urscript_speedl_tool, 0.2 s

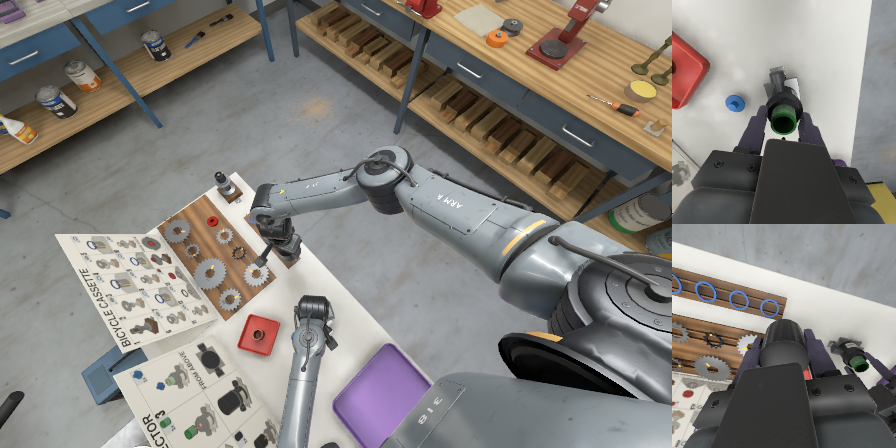R -153 852 282, 0 100 0, 93 0 -37, 56. L -55 930 84, 0 100 0, 94 0 34, 46. Base. Camera 1807, 0 92 40, 100 0 0

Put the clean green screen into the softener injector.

speedl(in_tool([0.000, 0.000, 0.000, 0.00, 0.00, 0.00]), a=5) # right
rq_move(134) # right
speedl(in_tool([0.000, 0.000, 0.000, 0.00, 0.00, 0.00]), a=5) # left
rq_move(130) # left
set_base([0.000, 0.000, 0.00])
